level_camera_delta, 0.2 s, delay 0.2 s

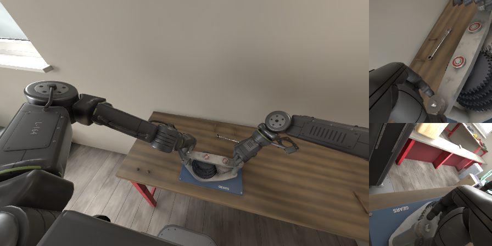R 223 475 238, 1 100 0, -93 1 -38, 18, tips 13 18 105, 13 61 106, 5 37 62, -8 34 55, -18 33 48. L 18 476 287, 0 100 -1, -68 -1 -73, 18, tips 13 -18 105, 13 -61 106, 5 -36 62, -9 -34 55, -18 -33 49. Base. Camera 1424, 0 72 69, 100 0 0

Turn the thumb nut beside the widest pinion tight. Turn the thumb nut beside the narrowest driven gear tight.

R500502500500457500490t500507500i500492500m500500500r500500500l500500502 L500500500502457500488t499491500i500508500m500500500r500500499l500500500 B500500500
